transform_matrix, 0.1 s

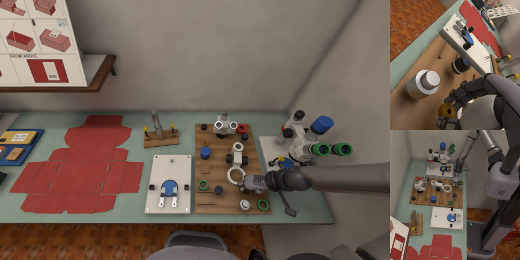R 315 -176 51, 0 0 -100, 17 99 0, 15, tips 13 25 104, 20 53 105, 5 52 105, -8 35 47. Base. Camera 123 3 684, 59 5 -81, 8 -100 0
matrix: -0.985 0.172 0.001 0.315 0.172 0.985 0.002 -0.176 -0.001 0.003 -1.000 0.051; gripper: 0.015; thumb: 0.013 0.025 0.104; index: 0.020 0.053 0.105; middle: 0.005 0.052 0.105; ring: -0.008 0.035 0.047
base: 0.000 0.000 0.000

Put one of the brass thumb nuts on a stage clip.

matrix: -1.000 -0.019 0.002 0.314 -0.019 1.000 -0.005 -0.166 -0.002 -0.005 -1.000 0.082; gripper: 0.000; thumb: 0.013 0.040 0.100; index: 0.019 0.047 0.103; middle: 0.005 0.044 0.102
